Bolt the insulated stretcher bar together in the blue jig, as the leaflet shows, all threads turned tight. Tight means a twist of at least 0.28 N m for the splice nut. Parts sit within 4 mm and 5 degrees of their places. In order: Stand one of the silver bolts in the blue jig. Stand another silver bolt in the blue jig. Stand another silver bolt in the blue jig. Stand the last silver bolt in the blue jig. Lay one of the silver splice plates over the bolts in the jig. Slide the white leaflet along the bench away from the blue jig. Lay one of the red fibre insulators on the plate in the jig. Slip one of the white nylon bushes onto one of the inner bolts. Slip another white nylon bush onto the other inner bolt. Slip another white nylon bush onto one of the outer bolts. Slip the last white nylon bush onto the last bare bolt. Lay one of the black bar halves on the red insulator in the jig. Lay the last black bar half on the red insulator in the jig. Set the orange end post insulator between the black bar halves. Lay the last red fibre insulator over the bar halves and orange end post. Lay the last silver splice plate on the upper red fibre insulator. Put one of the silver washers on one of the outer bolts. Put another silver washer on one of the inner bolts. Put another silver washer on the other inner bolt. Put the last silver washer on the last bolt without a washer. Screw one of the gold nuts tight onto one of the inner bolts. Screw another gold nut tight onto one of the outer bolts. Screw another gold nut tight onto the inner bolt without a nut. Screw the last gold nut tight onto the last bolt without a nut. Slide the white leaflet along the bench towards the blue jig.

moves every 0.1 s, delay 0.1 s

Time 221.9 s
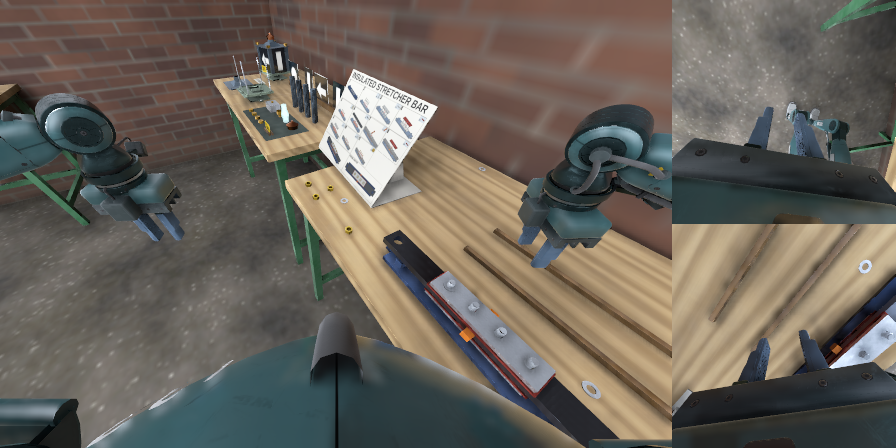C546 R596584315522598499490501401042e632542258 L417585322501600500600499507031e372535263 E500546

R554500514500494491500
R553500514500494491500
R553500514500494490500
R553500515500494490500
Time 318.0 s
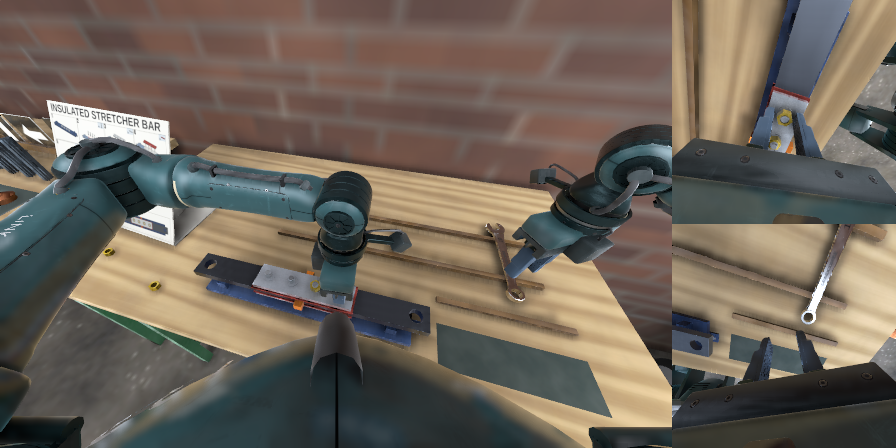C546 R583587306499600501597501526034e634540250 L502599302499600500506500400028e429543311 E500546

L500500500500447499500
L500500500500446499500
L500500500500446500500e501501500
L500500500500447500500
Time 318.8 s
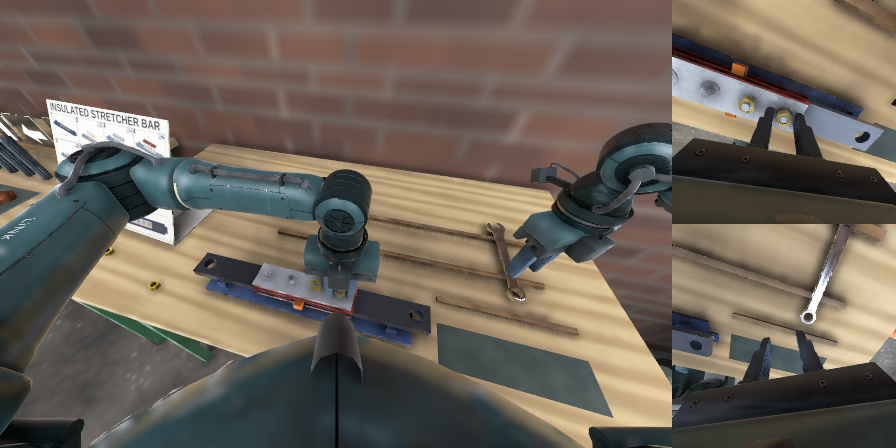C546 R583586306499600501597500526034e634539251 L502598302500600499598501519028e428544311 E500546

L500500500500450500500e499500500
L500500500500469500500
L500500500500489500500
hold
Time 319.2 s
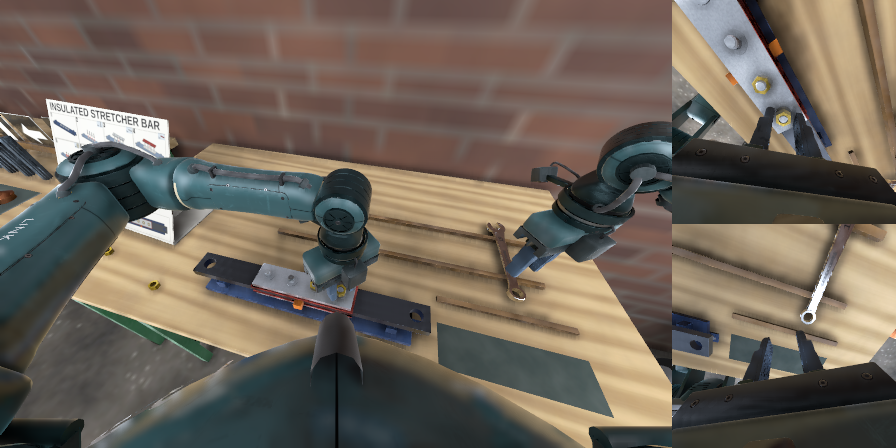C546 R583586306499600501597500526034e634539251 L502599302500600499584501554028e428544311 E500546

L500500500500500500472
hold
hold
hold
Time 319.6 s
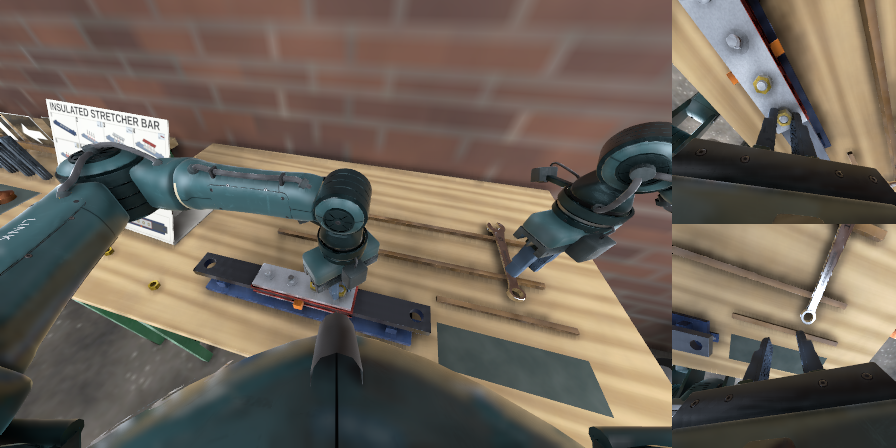C546 R583586306499600501597500526034e634539251 L502599302499600499584501554018e429544311 E500546

hold
hold
L500500500500522500500
L500500500500545500500
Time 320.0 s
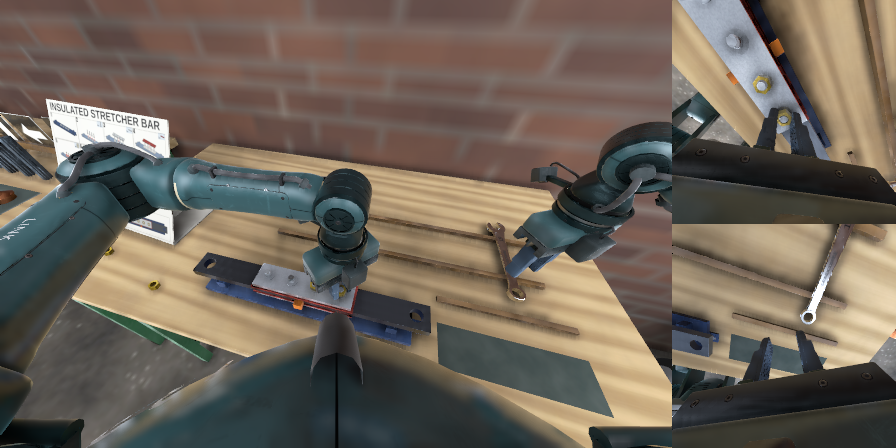C546 R583586306499600501597500526034e634539251 L502599302499600499590501543018e429544311 E500546

L500500500500553500500
L500500500500553500500
L500500500500554500500
L500500500500554500500
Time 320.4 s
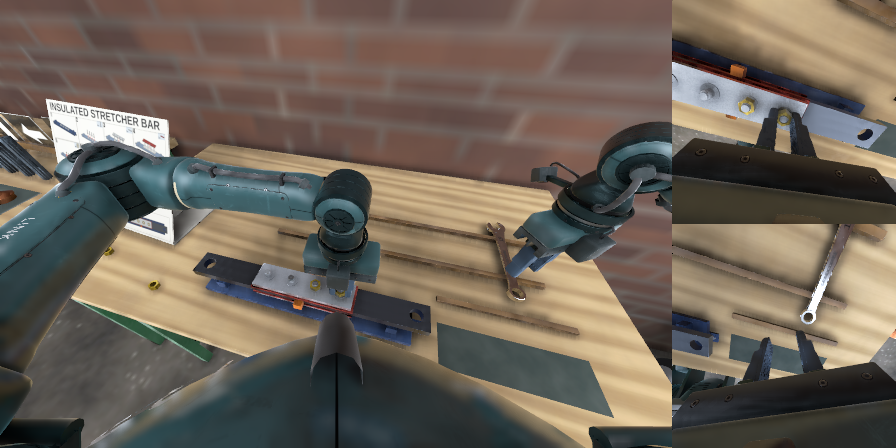C546 R583586306499600501597500526034e634539251 L502599302500600500590500456018e429544311 E500546

L500500500500554500500e500496500
L500500500500553500500
L500500501500553500500
L500500501500554500500
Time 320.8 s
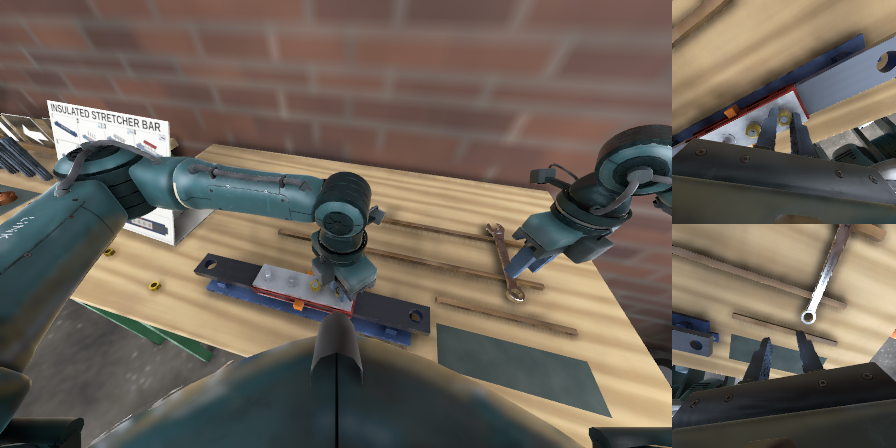C546 R583586306499600501597501526034e634540251 L502600302500600500540500408018e428544311 E500546

L500500501500553500500
L500500500501554500500
L500500500501553500500
L500500501501554500500e500494501
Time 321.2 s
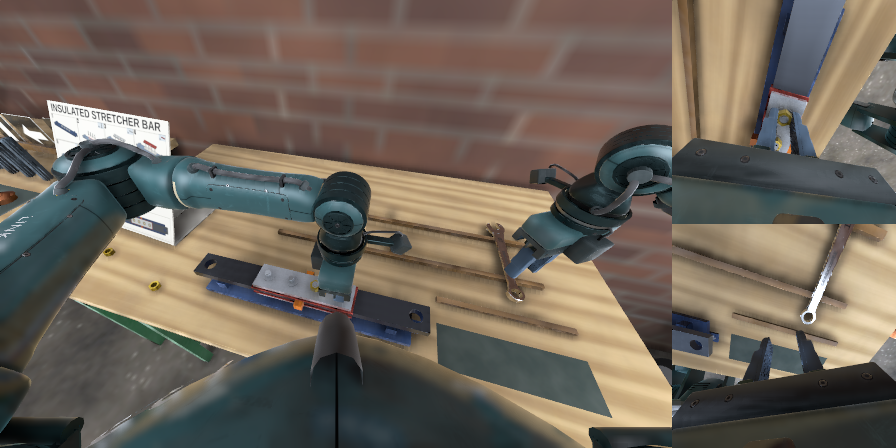C546 R583586306499600501597500526034e634540250 L502600302500600500462500408018e428543311 E500546

Re500503501 L500500501500553500500
L500500501501553500500
L500500501501554500500
L500500501501554500500
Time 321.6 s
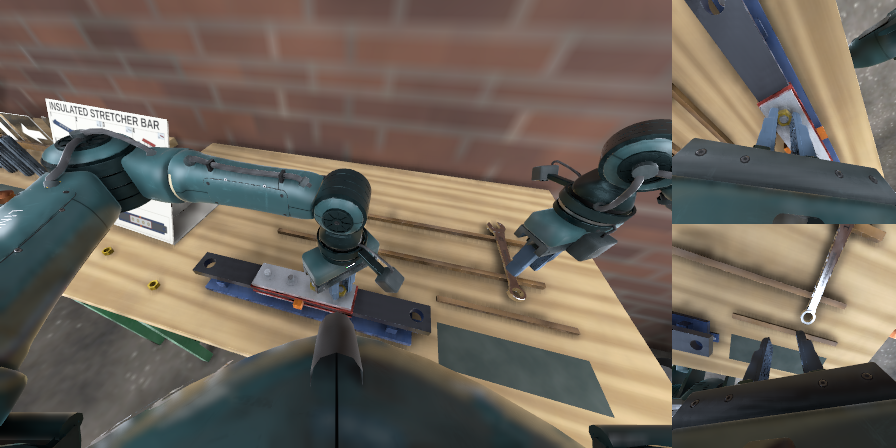C546 R583585306499600501597500526034e634539251 L502599302500600500407500464018e428540311 E500546

L500500501500554500500
L500500501500554500500
L500500501501553500500
L500500500501553500500
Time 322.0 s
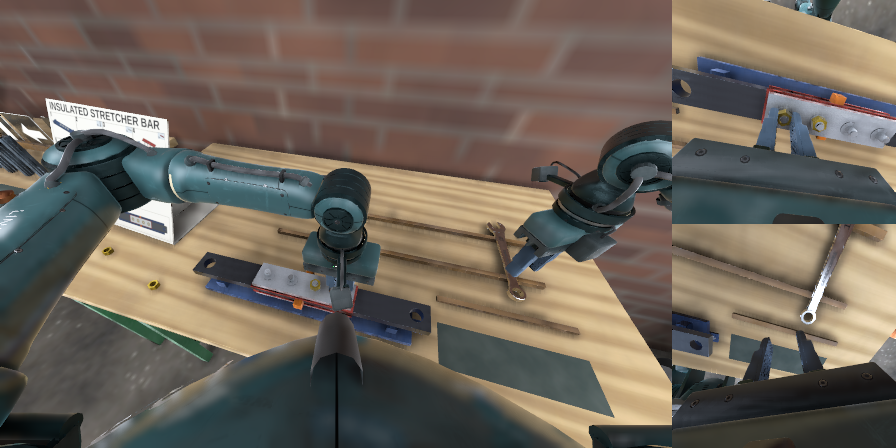C546 R583585306499600501597500526034e634539251 L502599302500600499409500542018e428540311 E500546

L500500500501554500500
L500500500500554500500e501497500
L500500501500553500500
L500500501500550500510
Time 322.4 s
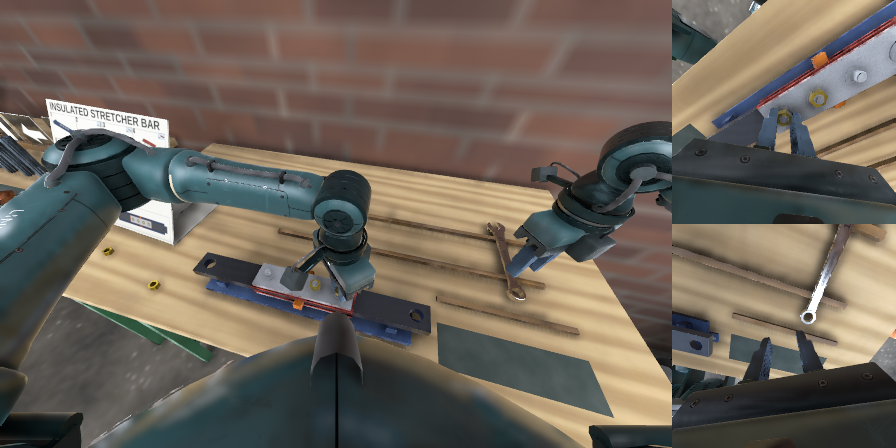C546 R583586306499600501597500526034e634539251 L502599302500600499467500595018e428540311 E500546

L500500500500531500500
L500500500500511500500
hold
L500500500500496500500
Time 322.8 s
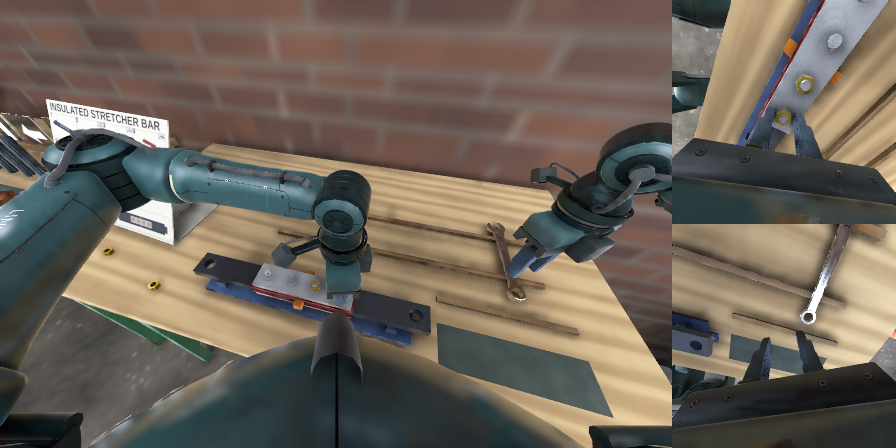C546 R583586306499600501597500526034e634539251 L502599302500600499495501600028e428540311 E500546

L500500500500478500500
L500500500500458500500e501499500
L500500500500448500500
L500500500500446500500
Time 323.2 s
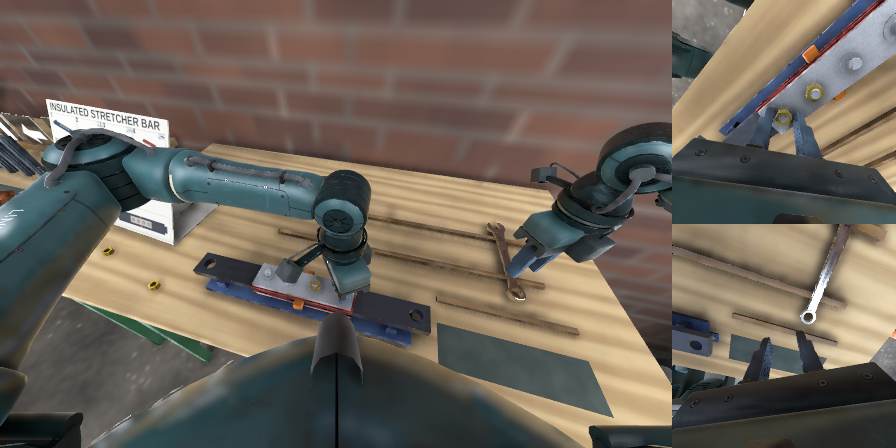C546 R583586306499600501597500526034e634539251 L502599302500600499445500584028e428540311 E500546

L500500500501447500500
L500500500501447500500e501500500
L500500500500446500500
L500500500500446500500
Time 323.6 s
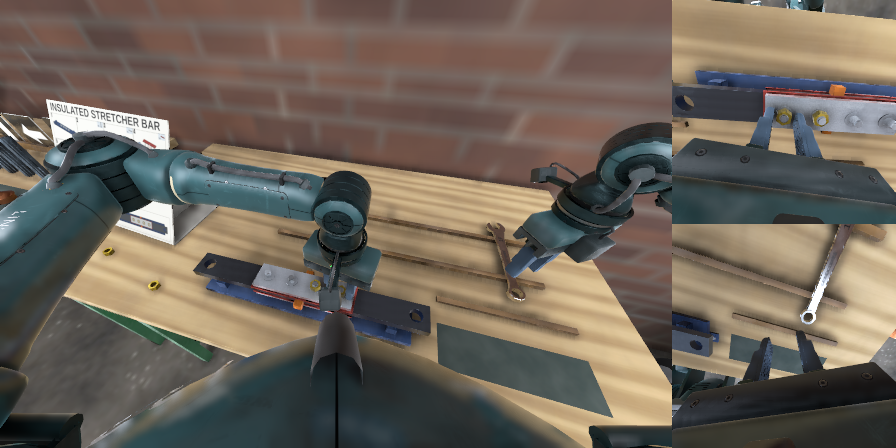C546 R583586306499600501597501526034e634539251 L502599302500600500402500519028e428541311 E500546

L500500500500446500500e501501500
L500500500500446499500
L500500500500446500500
L500500500500447500500e502501500
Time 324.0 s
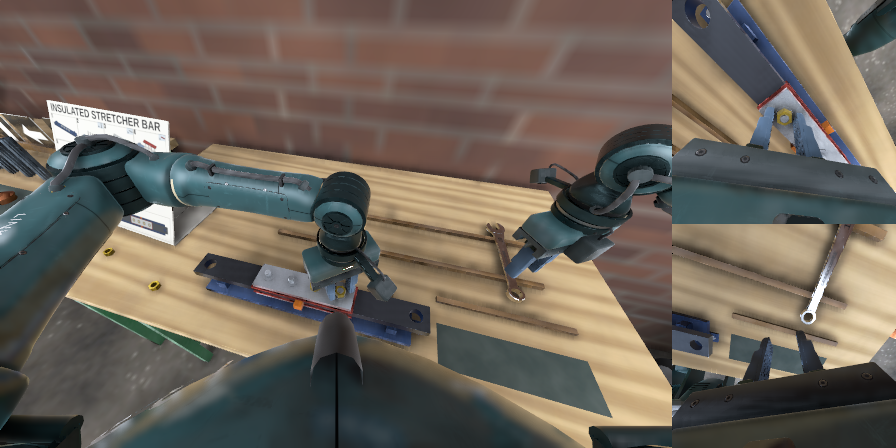C546 R583586306499600501597500526034e634539250 L502599302500600500425500434028e428542311 E500546

L500500500500447500500
L500500500500446500500
L500500500500446500500e502501500
L500500500500447500500
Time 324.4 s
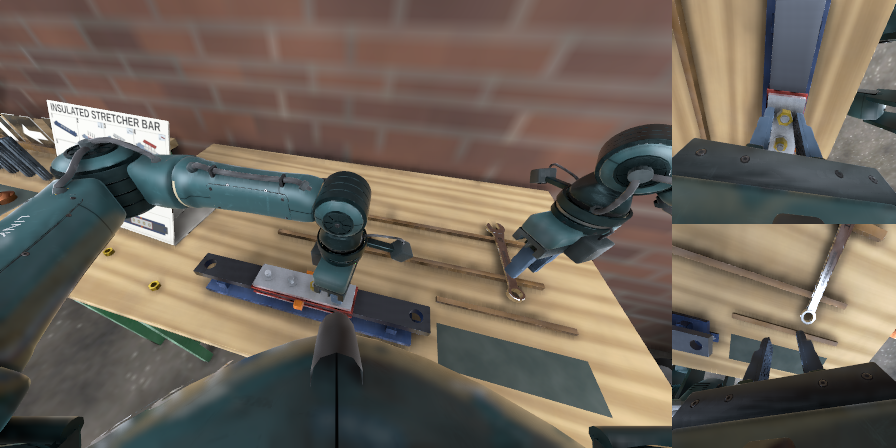C546 R583586306499600501597500526034e634539250 L502599302500600500486500401028e429543311 E500546

L500500500500447500500
L500500500500447500500e501502500
L500500500500446500500
L500500500500446500500
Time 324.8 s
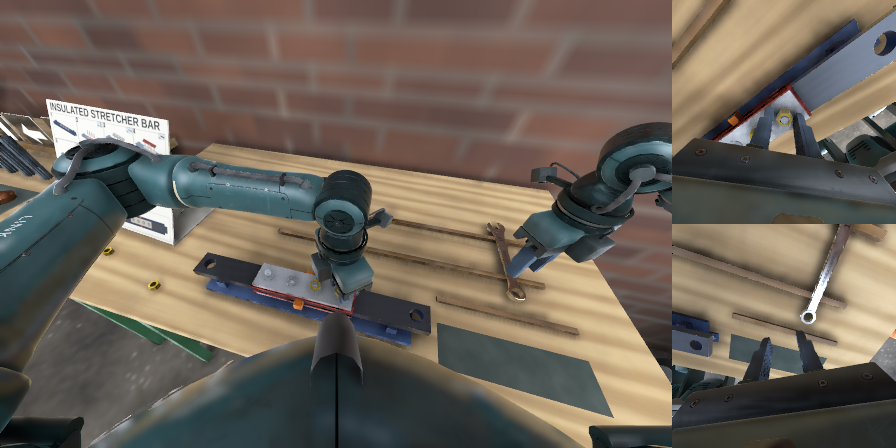C546 R583586306499600501597500526034e634539251 L502599302499600500569500428028e429543311 E500546

L500500500500447500500e500500500
L500500500500447500500
L500500500500446500500
L500500500500446500500
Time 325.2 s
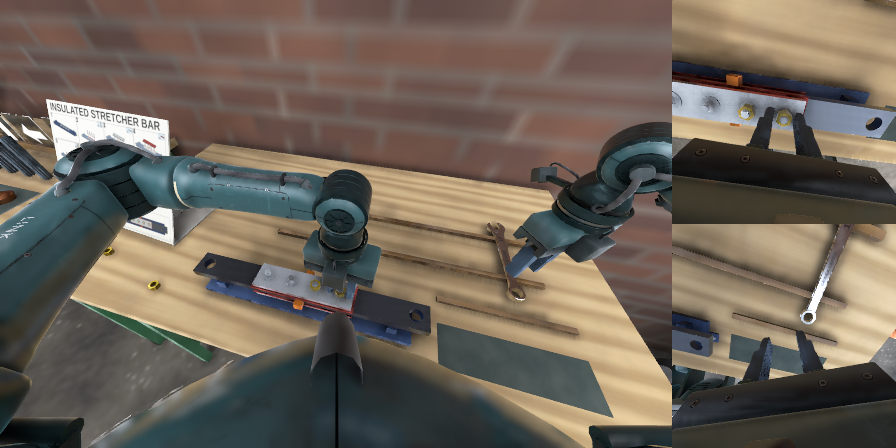C546 R583586306499600501597500526034e634539251 L502599302499600499600501500028e429544311 E500546

L500500500501447500500
L500500500501450500500e499501500
L500500499500468499500
L500500500
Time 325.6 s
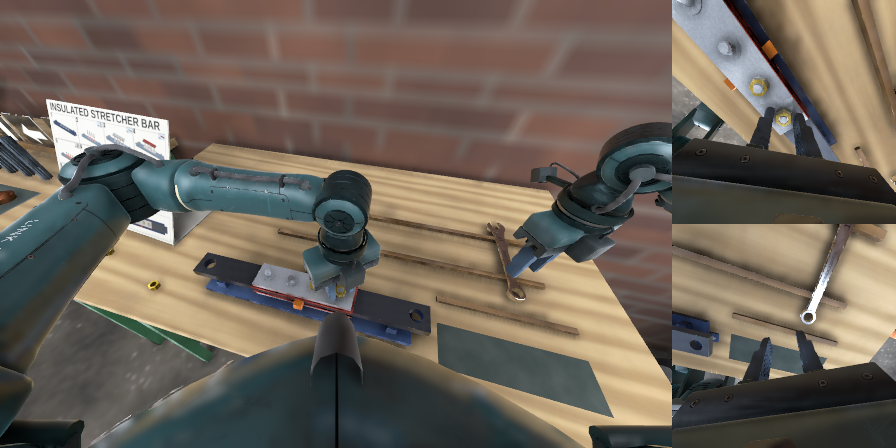C546 R583586306499600501597500526034e634539251 L502599302500600500584500554028e428545311 E500546

L500500500500498500500
L500500500500500500472
hold
hold
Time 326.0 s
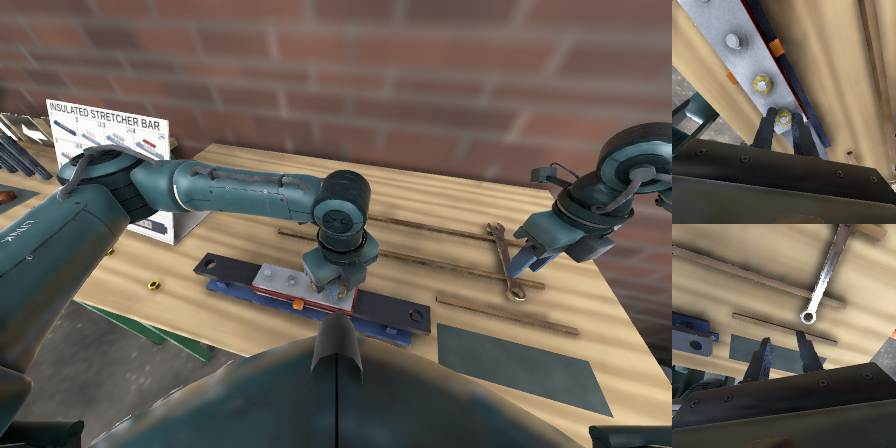C546 R583586306499600501597500526034e634539251 L502599302500600500584500554018e428545311 E500546

hold
hold
hold
L500500500500522500500
L500500500500545500500
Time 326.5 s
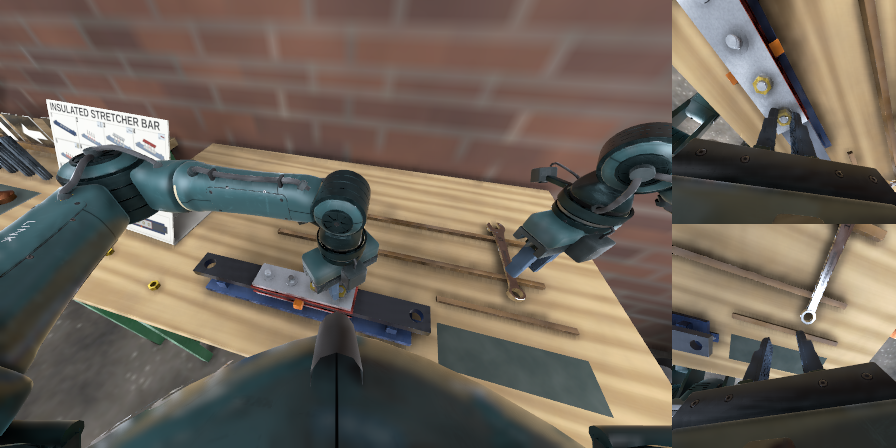C546 R583586306499600501597500526034e634539251 L502599302500600500594500534018e428545311 E500546

L500500500500553501500
L500500500500553501500
L500500500500553500500e501496500
L500500500500554500500
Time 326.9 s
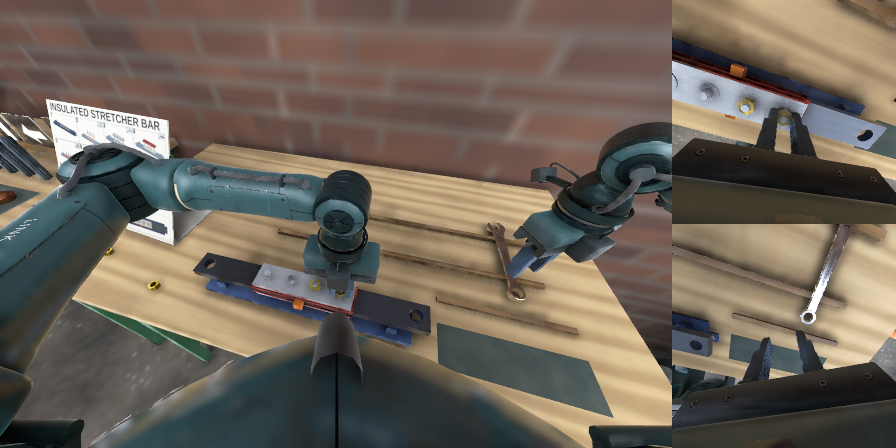C546 R583586306499600501597501526034e634539250 L502599302500600500594500466018e428545311 E500546

L500500501500554500500
L500500501500554500500
L500500501500554500500
L500500500501554500500
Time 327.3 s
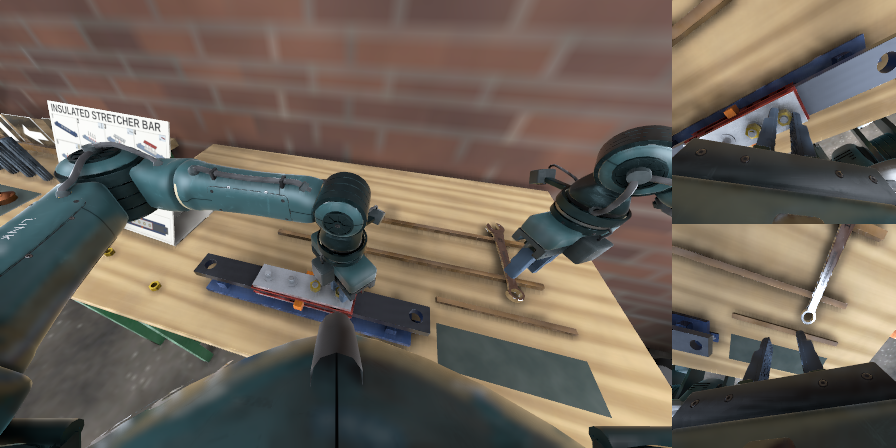C546 R583587306499600501597500526034e634539250 L502600302500600499531499405018e428544311 E500546

L500500500501554500500
L500500501501554500500e501494501
Re500503501 L500500501500553501500
L500500501500553501500
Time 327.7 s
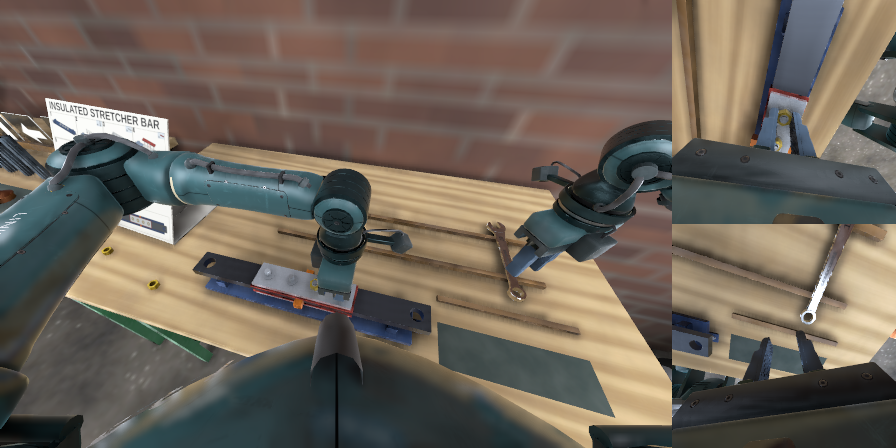C546 R583585306499600501597500526034e634540251 L502599302499600499452499412018e428541311 E500546

L500501501501553500500
L500501501501553499500
L500500501501554500500
L500500501501554500500
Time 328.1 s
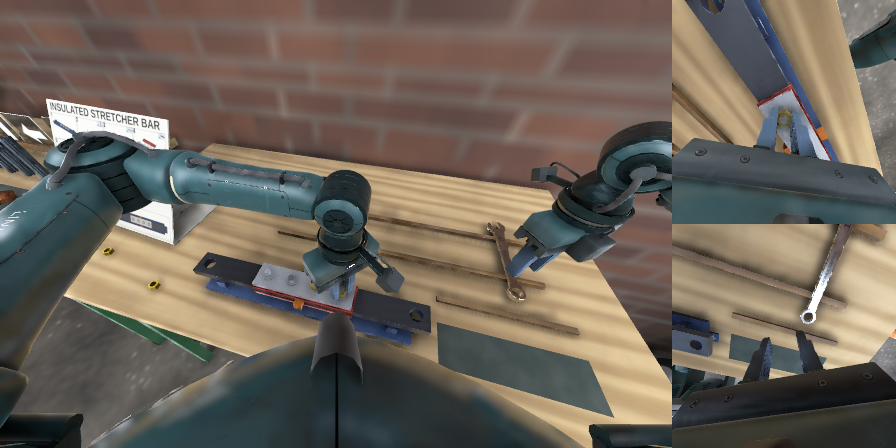C546 R583586306499600501597500526034e634539251 L502599302500600500404500473018e429541311 E500546

L500500501501553500500
L500500501500553500500
L500500501500553500500
L500500501500554500500e501497500
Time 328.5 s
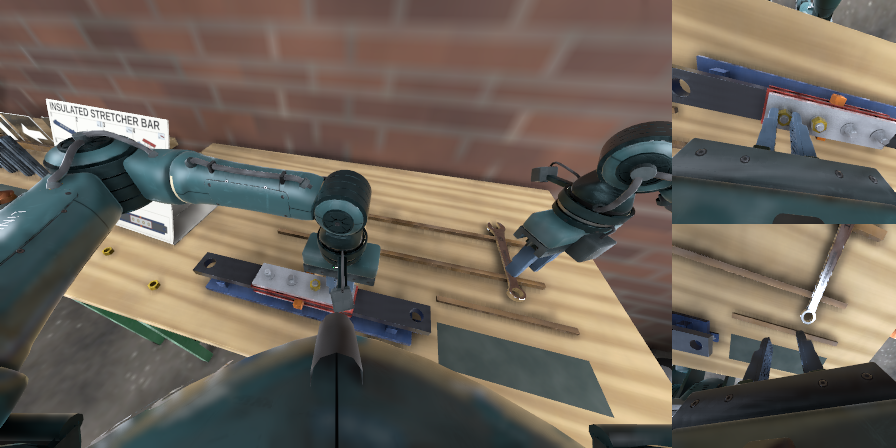C546 R583586306499600501597500526034e634539251 L502599302500600499409500542018e428541311 E500546

L500500501501554500500
L500500500501554499500
L500500500500554499500
L500500501500550500510
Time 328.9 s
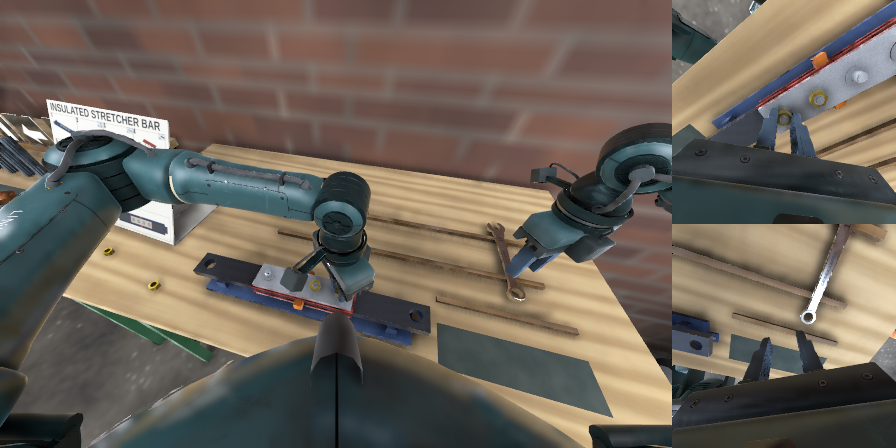C546 R583586306499600501597500526034e634539251 L502599302500600499467501595018e428540311 E500546

L501500500500531500500
L500500500500512500500
L500500500500502500500
L500500500500496500500
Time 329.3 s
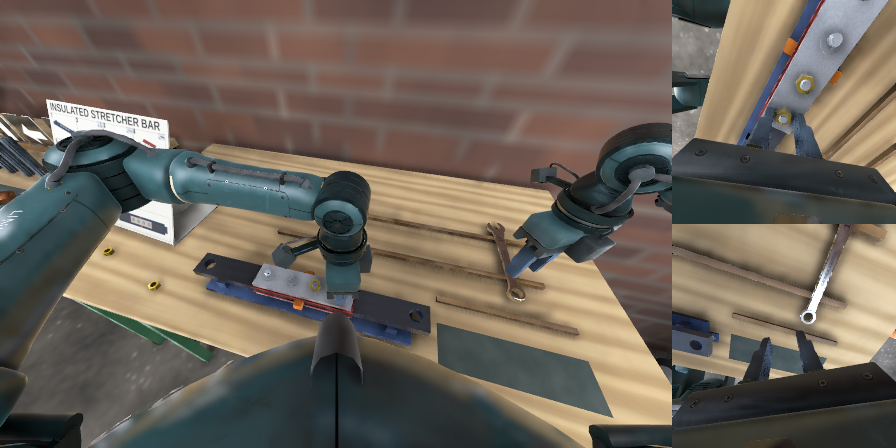C546 R583586306499600501597500526034e634539250 L502599302500600499494501600028e428540311 E500546

L500500500500477500500e500496501
L500501500500457500500
L500500500500448500500
L500500500500446500500
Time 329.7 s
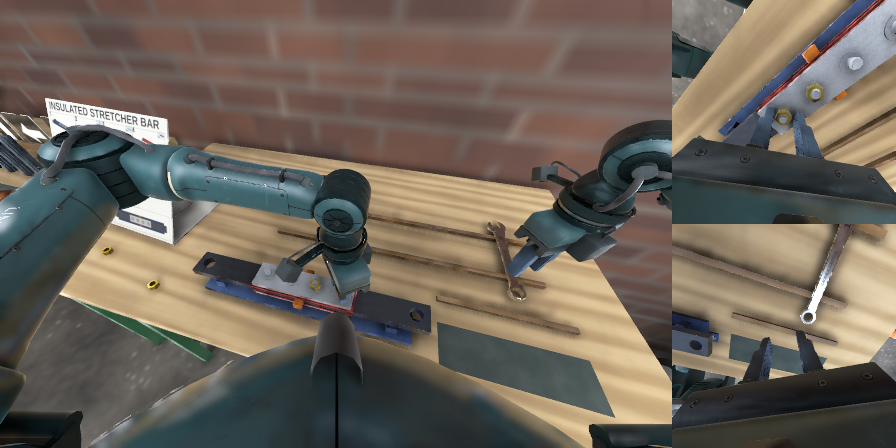C546 R583585306499600501597500526034e634539251 L502599302500600500445500583028e428539311 E500546

L500500500500447500500
L500500500500447500500
L500500500500446500500
L500500500500447500500e501498500
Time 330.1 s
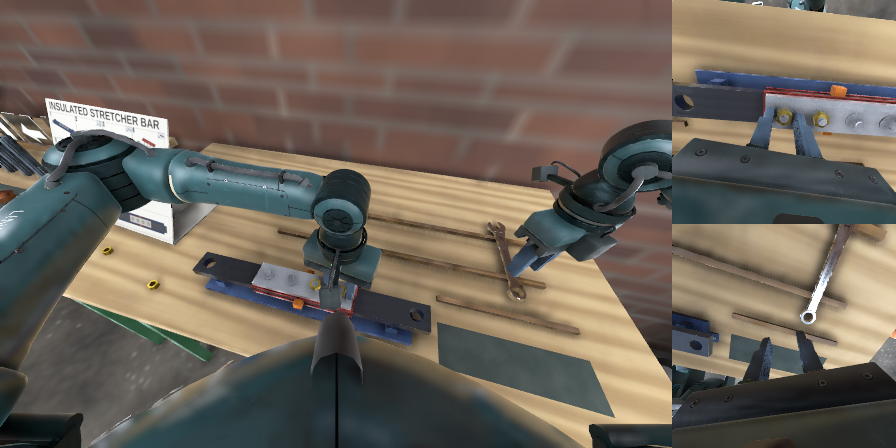C546 R583585306499600501597500526034e634539251 L502599302500600500402500519028e428541311 E500546

L500500500500446500500
L500500500500447500500
L500500500500447500500
L500500500500446500500
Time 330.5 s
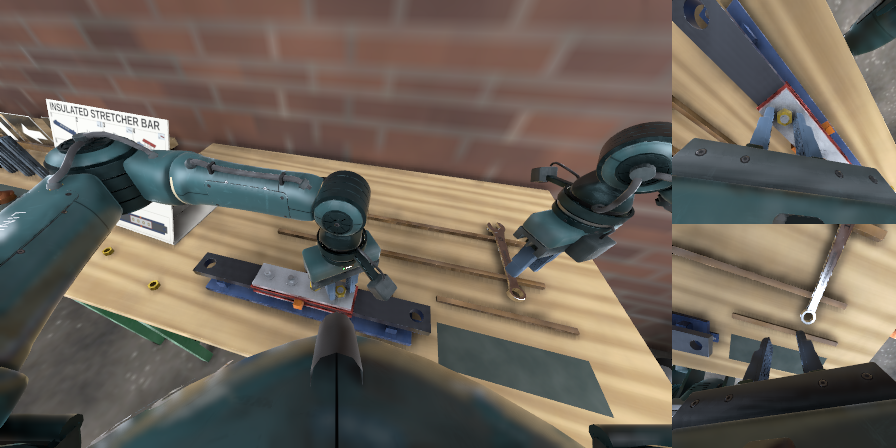C546 R583586306499600501597500526034e634539251 L502599302500600500424500435028e428541311 E500546

L500500500500446500500
L500500500500446500500e502500500
L500500500500446500500
L500500500500447500500
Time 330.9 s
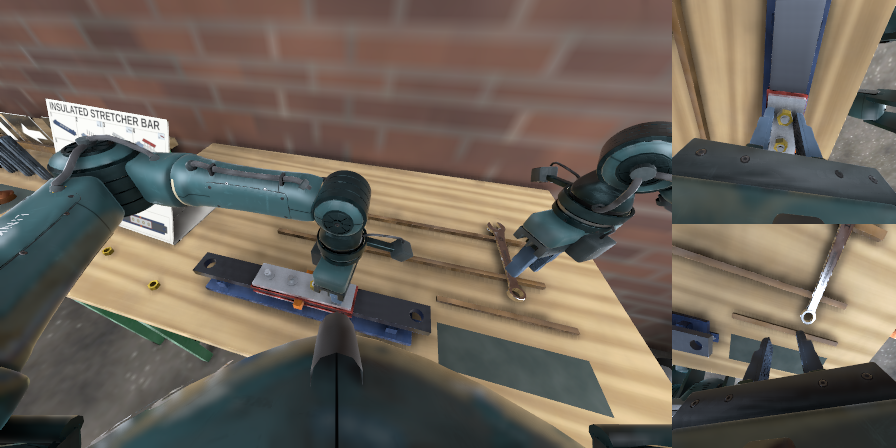C546 R583586306499600501597500526034e634539251 L502599302500600500496500400028e428542311 E500546

L500500500500447500500
L500500500500447500500e501501500
L500500500500447500500
L500500500500447500500
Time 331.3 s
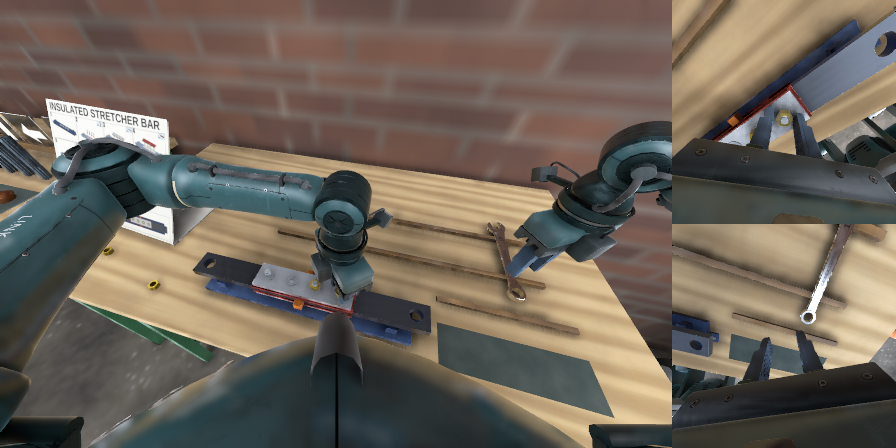C546 R583586306499600501597500526034e634539251 L502599302499600500561500420028e429543311 E500546

L500500500500446500500e500501500
L500500500500446500500
L500500500500446500500
L500500500500446499500
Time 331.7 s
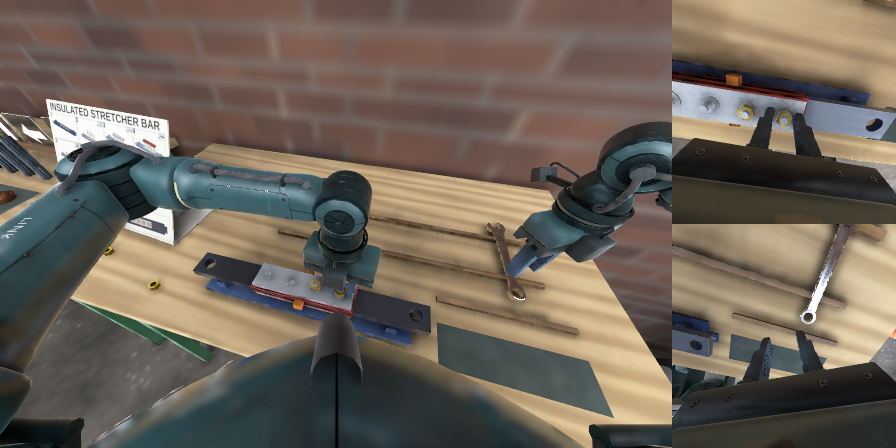C546 R583586306499600501597500526034e634539251 L502599302499600499600501500028e429544311 E500546

L500500500500447500500e499501500
L500500499500450500500
L500500500500469500500
L500500500500489500500
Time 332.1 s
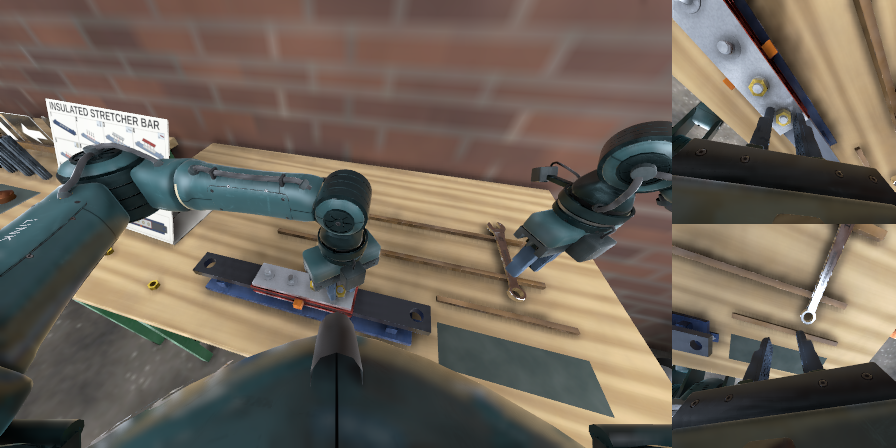C546 R583585306499600501597500526034e634539251 L502599302500600499585501553028e428545311 E500546

hold
L500500500500500500472
L500500500
hold
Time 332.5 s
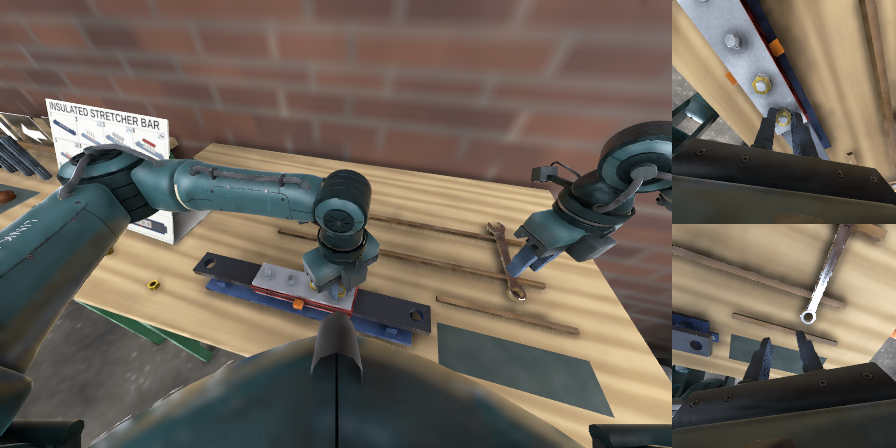C546 R583585306499600501597500526034e634539251 L502599302499600499584501555019e428545311 E500546

hold
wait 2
L500500500500522500500
L500500500500543500500
L500500500500551500500
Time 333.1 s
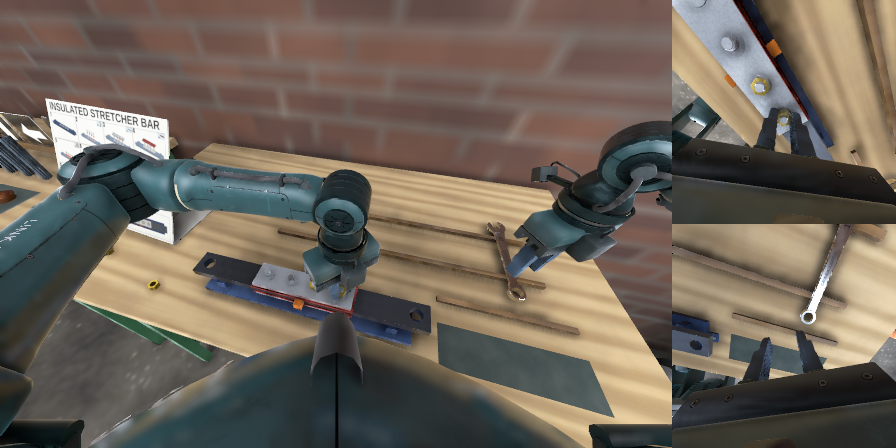C546 R583585306499600501597500526034e634539251 L502599302499600499597501525018e428545311 E500546

L500500500500551500500
L500500500500551500500e500496500
L500500500500552500500
L500500500500553500500
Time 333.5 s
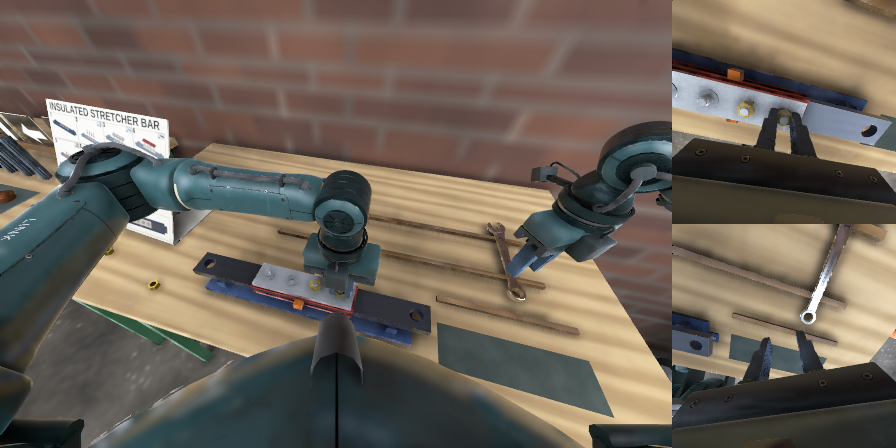C546 R583586306499600501597500526034e634539250 L502600302500600500592500460018e428544311 E500546

L500500500500553500500
L500500501500551500500
L500500501500552501500
L500500501501552501500e501494501
